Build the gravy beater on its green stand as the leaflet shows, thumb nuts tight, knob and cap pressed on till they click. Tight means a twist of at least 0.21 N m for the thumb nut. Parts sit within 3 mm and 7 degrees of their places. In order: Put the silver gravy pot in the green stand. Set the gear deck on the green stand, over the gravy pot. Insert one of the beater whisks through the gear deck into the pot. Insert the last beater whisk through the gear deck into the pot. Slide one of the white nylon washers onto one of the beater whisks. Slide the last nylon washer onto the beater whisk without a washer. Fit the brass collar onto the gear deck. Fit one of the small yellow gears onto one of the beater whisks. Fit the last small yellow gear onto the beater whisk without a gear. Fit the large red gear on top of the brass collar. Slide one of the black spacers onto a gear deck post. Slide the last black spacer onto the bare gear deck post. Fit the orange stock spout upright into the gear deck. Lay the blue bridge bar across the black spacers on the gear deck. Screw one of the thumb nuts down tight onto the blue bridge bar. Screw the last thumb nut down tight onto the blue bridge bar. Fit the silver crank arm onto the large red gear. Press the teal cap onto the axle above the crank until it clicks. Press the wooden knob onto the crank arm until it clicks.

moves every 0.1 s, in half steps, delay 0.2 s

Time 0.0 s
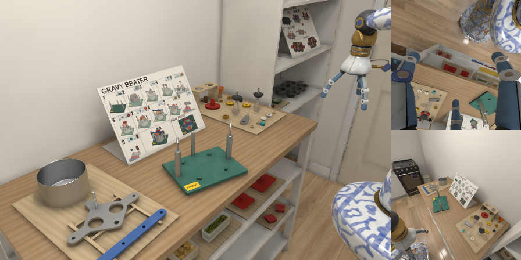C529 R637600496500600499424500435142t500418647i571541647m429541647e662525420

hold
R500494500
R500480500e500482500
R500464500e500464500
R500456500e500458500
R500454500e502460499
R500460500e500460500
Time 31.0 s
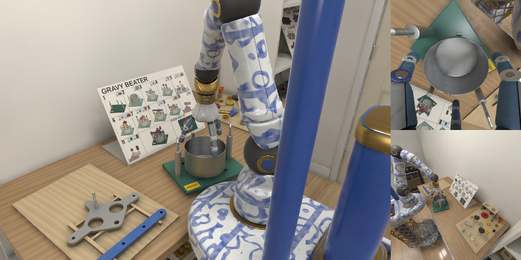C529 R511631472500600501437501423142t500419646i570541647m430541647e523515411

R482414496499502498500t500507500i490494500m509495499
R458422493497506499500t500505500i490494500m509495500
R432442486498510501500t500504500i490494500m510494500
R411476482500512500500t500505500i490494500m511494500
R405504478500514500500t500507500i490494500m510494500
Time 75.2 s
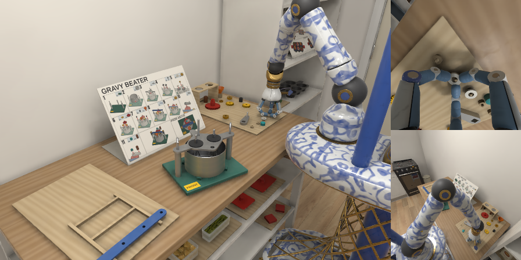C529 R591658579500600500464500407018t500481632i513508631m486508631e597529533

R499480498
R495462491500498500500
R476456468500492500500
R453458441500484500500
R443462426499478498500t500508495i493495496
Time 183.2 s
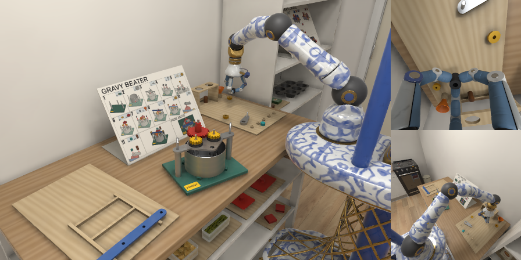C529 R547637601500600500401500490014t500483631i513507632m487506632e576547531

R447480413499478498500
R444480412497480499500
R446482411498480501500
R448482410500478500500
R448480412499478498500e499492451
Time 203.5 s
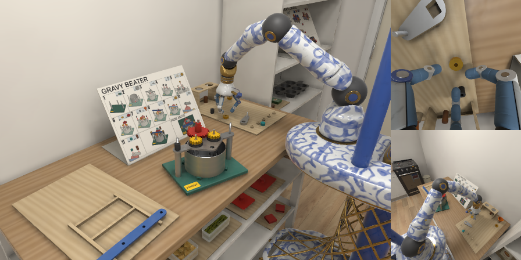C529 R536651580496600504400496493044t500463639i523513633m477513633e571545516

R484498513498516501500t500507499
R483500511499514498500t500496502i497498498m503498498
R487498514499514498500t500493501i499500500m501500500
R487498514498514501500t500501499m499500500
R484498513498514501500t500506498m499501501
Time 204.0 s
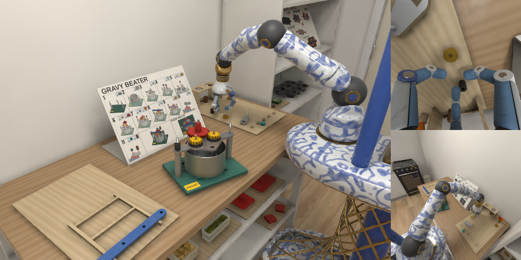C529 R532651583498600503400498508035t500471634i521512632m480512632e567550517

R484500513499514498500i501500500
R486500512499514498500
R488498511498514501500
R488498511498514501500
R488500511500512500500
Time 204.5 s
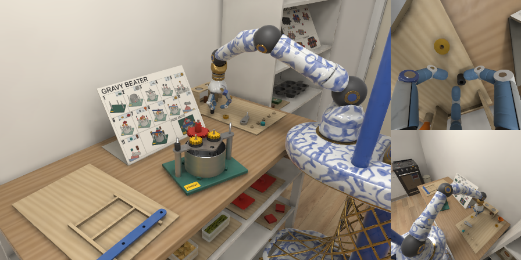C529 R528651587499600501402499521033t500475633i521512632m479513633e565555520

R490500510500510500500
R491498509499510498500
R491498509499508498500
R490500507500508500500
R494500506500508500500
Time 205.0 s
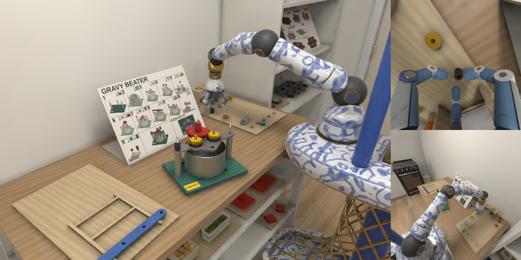C529 R525651590500600500405500532033t500475632i521512632m479513633e564559523

R496498505500506500500
R496500505
R497500504498502501500
hold
hold
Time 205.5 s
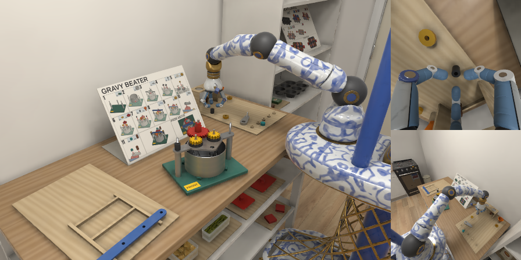C529 R523651591500600500407500537033t500475632i521512632m479513633e563562525

hold
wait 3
R501518497
R501536497
R500540500
R500532500e490522498
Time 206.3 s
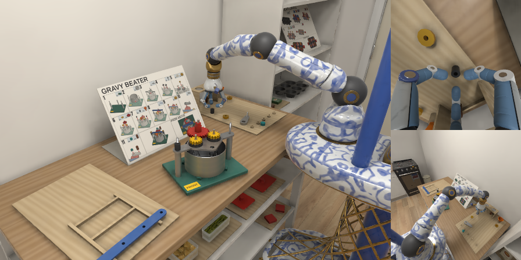C529 R523652591500600500407500537033t500475632i521512632m479513633e563562525

R500518500e493514495
Re499502498
hold
hold
hold
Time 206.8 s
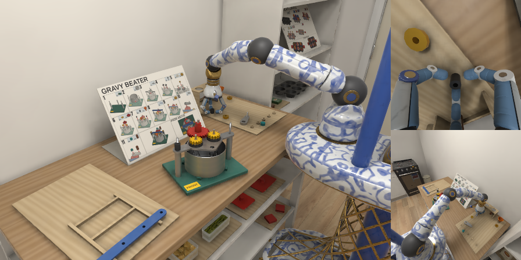C529 R523659591500600500407500537033t500475632i521512632m479513633e562566526

Rt500502500i498499500m502498500
Rt500504500i496498500m504497500
Rt500504500i496498500m504497500
Rt500504500i496498500m505497500
Rt500503500i496498500m505497500
Rt500503500i496498500m505497500
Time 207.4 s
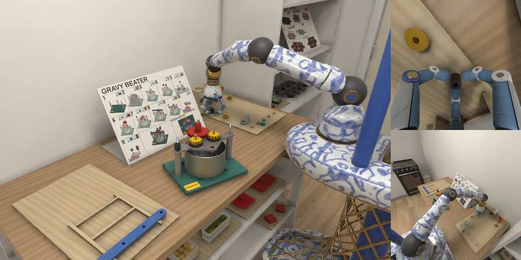C529 R523659591500600500407500537025t500479632i518510632m483510633e562566526

Rt500504500i496497500m505497500
Rt500504500i496497500m505497500
Rt500500499i498499499m503499498
Rt500503497i494497495m506497494
Rt500506495i490495492m510495491
Rt500507495i489494492m510494492
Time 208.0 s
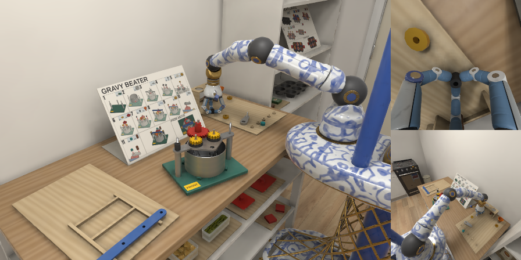C529 R523659591500600500407500537016t500483633i514508634m488507634e562566526

Ri490495493
Rt500506497
Ri491495494
hold
hold
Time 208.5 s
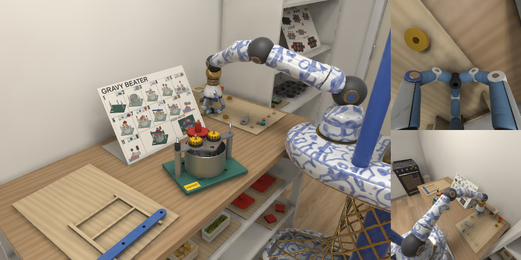C529 R523659591500600500407500537014t500483631i513508631m488506632e562566526

R502482499
R502462495
R503454476500494500500
R504456452500488500500
R505458429500484500500
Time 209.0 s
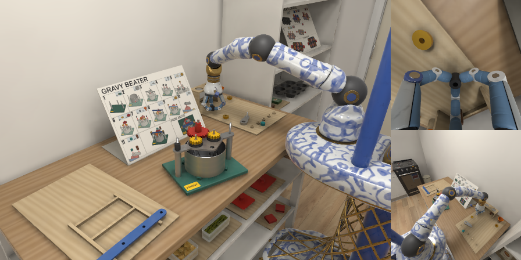C529 R523654590500600500407500537014t500483632i513508632m488506632e562564525

R508460412501480497500i491494494m510496494
R508460405499478498500
R509462402499478498500e527448427
R509462402499478498500e529452428
R508462405499478498500
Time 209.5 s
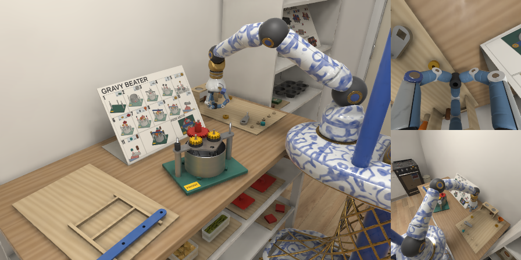C529 R525643568499600500402499520014t500483632i513508632m488506632e567548509

R508462405499480498500
R507462403499478498500
R507462403499478498500
R508464405499478498500
R508464405499478498500e549470456
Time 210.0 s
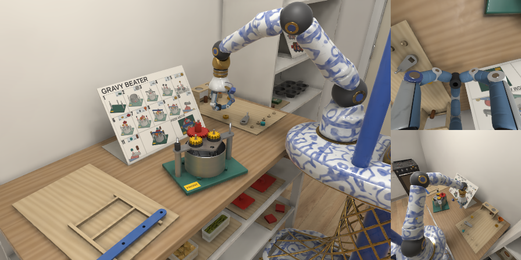C529 R527632542499600501400499499014t500483632i513507632m488506632e578534491

R507464403499478498500
R507464403499478498500
R508464405499478498500
R509464402499478498500
R508466405499480498500
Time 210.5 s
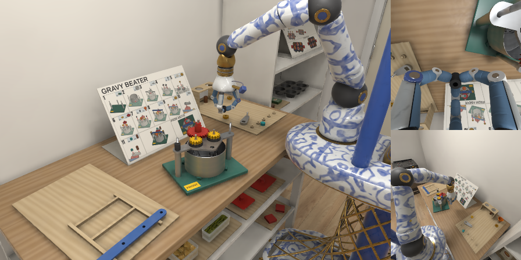C529 R529622515499600501402500478014t500483632i513507632m488506632e593525480

R507470408499480498500e535488481
R508476417499480498500e529492482
R506486440498486501500e519494490
R504496464497492499500
R500502484
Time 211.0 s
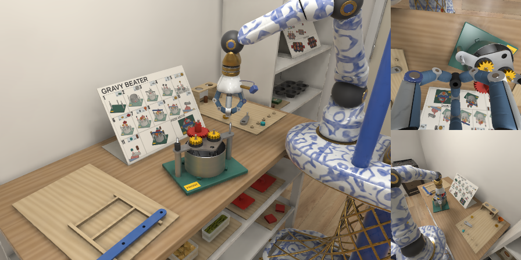C529 R531614490500600501408500460014t500483632i513507632m488506632e605520475

R499502494
hold
hold
hold
hold
hold
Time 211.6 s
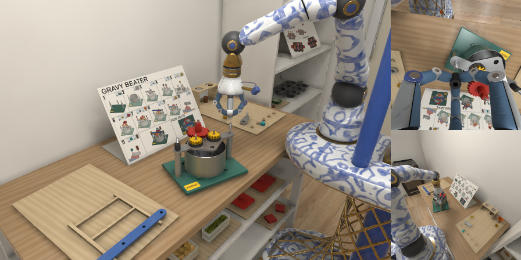C529 R531614487500600500409500458014t500483632i513507632m488506632e605520474

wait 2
R502506499
R504510495501498502500
R504514495
R505514497502500499500
R504512498
R502508499
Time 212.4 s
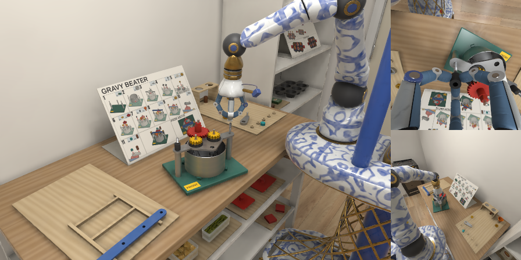C529 R532617486500600500410500457014t500483632i513507632m488506632e606520474

R500506500
R498506501
R500506500
R500506500
R500506500
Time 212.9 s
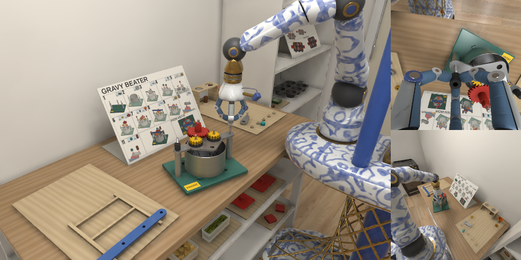C529 R532619486500600501410501457014t500483632i513507632m488506632e605521473

R501506502
Rt500507496m510497494
hold
hold
R500516500
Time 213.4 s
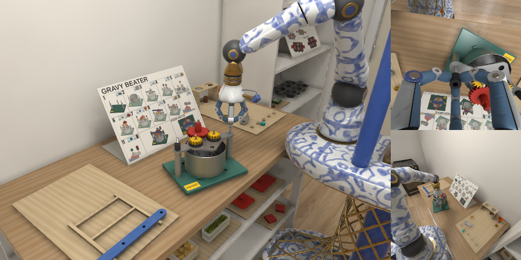C529 R532621486500600501410501457014t500483632i513507632m488506632e604521473

R500534500
R499538498
R500534500
R500526500
R500516500
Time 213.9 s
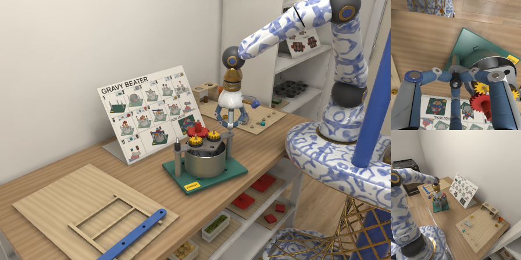C529 R532627486501600501410501457014t500483632i513508632m488506632e601523471

hold
R500502500
hold
hold
Rt500503498i495497497m505498497
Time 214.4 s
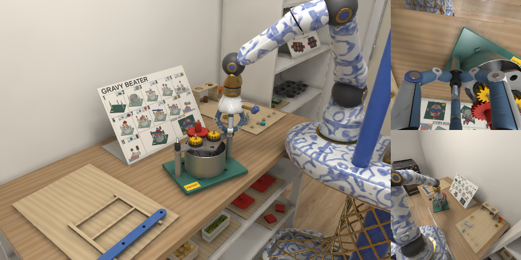C529 R532631486500600501410501457014t500483632i514508632m489506632e600524471

R500502500t500501500i499500500m501500500
Rt500499500i501500500m499500500
R500496500t500498500i501501500m499501500
R500480500t500497500i502501500m498501500
R500462500t500497500i502501500m498502500
R501450502t500492500i507504500m491506500e523488506
R500450504500502500500t500488501i511507500m487508500
R493460524501510502500t500486506i514508506m484509506
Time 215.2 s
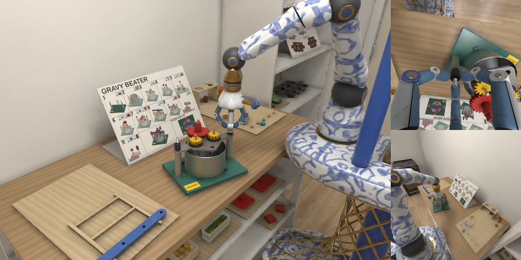C529 R532625486500600501410500457022t500479632i516509632m485508632e602522472

R487474552501518502500t500491505i511506506
R481488578501528502500
R476500595502534504500
R476504604503538505500
R475504606504538507500e456520510
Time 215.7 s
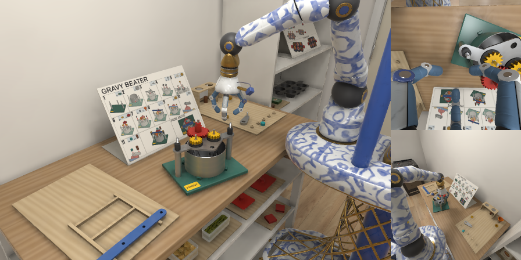C529 R529617499498600501404499473056t500464637i532518638m469518638e602521475

R479506606504538507500
R483508604503538505500t500499501
R488508606503538505500
R493506606502538508500t500499501
R498506607502538508500
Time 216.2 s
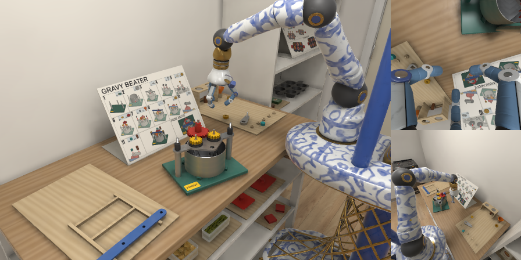C529 R523619529495600505401495510057t500464638i532518638m468518638e590527480

R501506608502538508500e463524538
R503508607502538508500e465526541
R506506605502538508500e469524548
R510506608500536509500e471524552
R512506607501536511500e474526557
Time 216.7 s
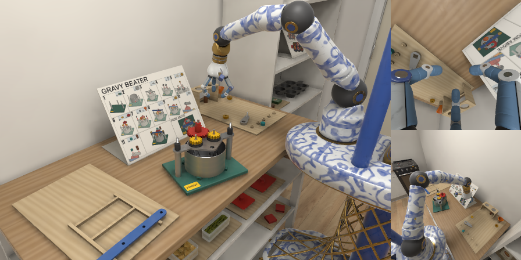C529 R523621558491599508411488545057t500463638i532518638m468518638e579533492

R513506606501538511500e479528559
R515506605500538509500
R515508605500536509500
R517508604498536510500
R518508606499536512500
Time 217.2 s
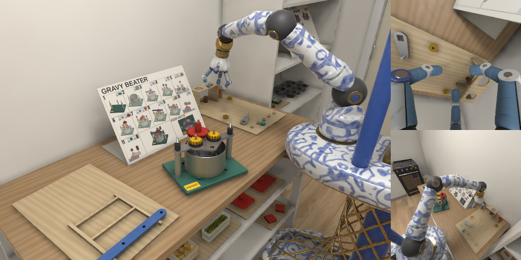C529 R527623588487599512434483573057t500463639i532518638m468518638e572541508

R517510604499536512500
R517512604498538510500e500548577
R517514604498536510500e506552579
R517518604499536512500e516554585
R518524602498534513500e525562586
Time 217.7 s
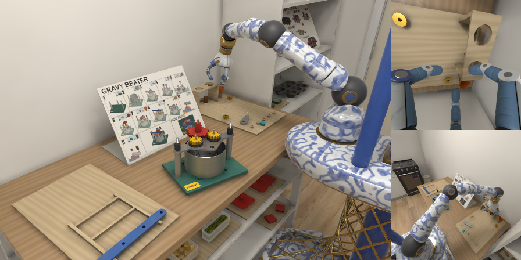C529 R532626618484598515466481592057t500463639i532518638m468518638e571553530

R516534594499532512500
R512542578498526510500
R507542546499516507500
R501536520
R497520504
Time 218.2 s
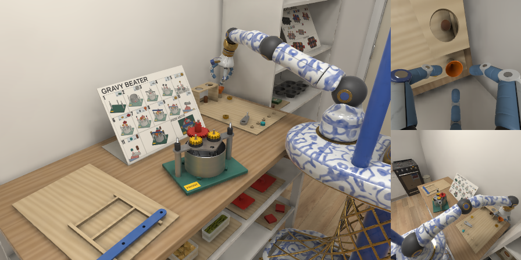C529 R537635642481597517495482598057t500463639i532518638m468518638e578571554

R498508501
hold
hold
hold
R497514499
R496528500
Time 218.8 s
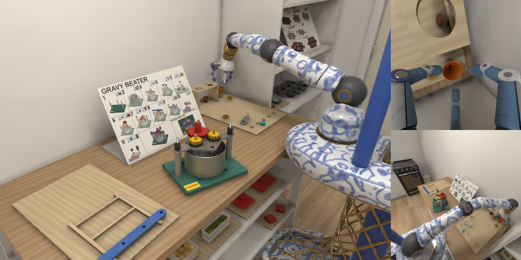C529 R536639643480596518496481598057t500463639i532518638m468518638e579574556

R496534500
R500532500
R500528500
R500524500
R500514500
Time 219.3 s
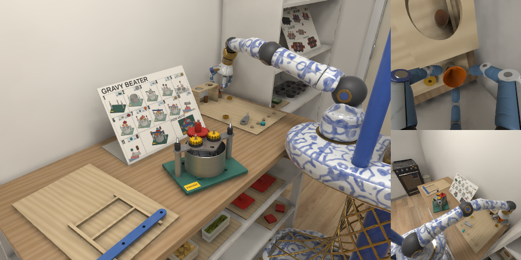C529 R536646643480596518496481598057t500463639i532518638m468518638e578577556

hold
hold
Rt500502498i497499497m502499497
Rt500505494i495498494m504498494
Ri496498495m504498495
Ri496498497m504498497
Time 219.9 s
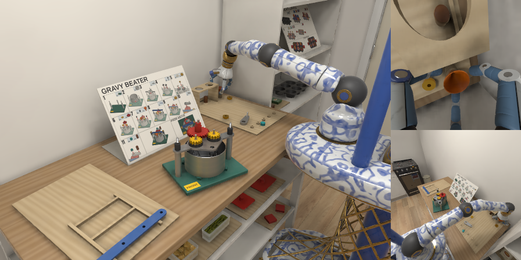C529 R536649643479596518496481598054t500465637i530517636m470517637e578578557

Rt500501499m503498499
Rt500501500
Rt500502500i499499500
Rt500500501
Rt500501500i496498498m504498498
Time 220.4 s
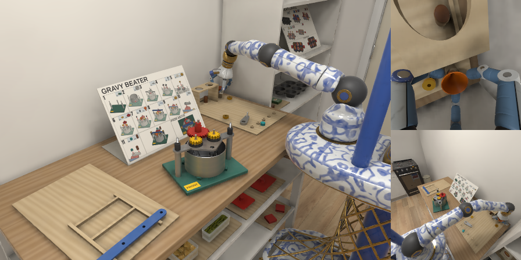C529 R536649643480596518496481598044t500469633i525515632m475514632e578578556

Ri499500500m501500500
Ri498499499m502499499
Rt500504498i495497498m505497498
Rt500507496i491494495m509495495
Rt500504498i494496497m506496497
